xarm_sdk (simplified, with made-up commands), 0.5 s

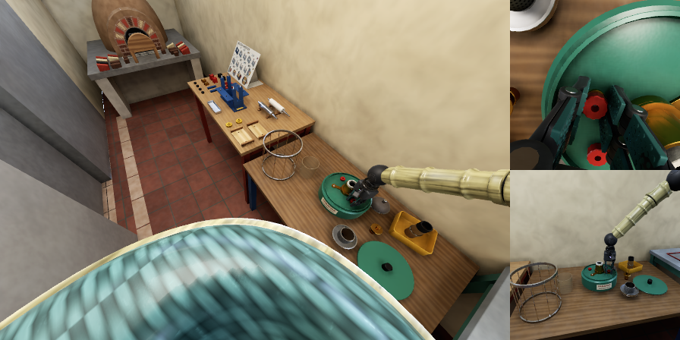R 761 -69 813, 0 0 -100, 59 80 0, 23. Base. Camera 107 47 1621, 46 40 -79, 66 -75 0
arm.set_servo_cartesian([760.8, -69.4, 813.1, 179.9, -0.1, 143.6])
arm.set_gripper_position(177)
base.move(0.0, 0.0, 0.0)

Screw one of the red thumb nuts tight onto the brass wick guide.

arm.set_servo_cartesian([761.8, -68.9, 813.9, 180.4, 0.0, 83.4])
arm.set_gripper_position(111)
